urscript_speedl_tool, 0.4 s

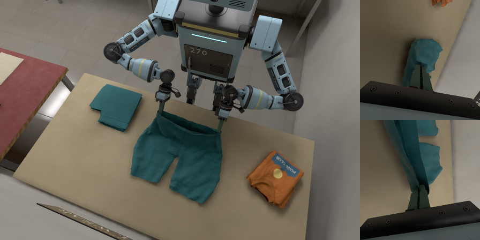R -140 1077 598, -23 73 -64, -25 -68 -69, 2. L 180 1078 487, -22 74 -64, -24 -68 -70, 3. Base. Camera 1239, -3 89 45, 100 3 0

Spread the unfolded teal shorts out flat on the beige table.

speedl(in_tool([-0.001, -0.014, 0.000, 0.03, 0.00, -0.01]), a=5) # right
rq_move(255) # right
speedl(in_tool([0.001, -0.015, 0.000, 0.01, 0.01, 0.01]), a=5) # left
rq_move(250) # left
set_base([0.000, 0.000, 0.000])
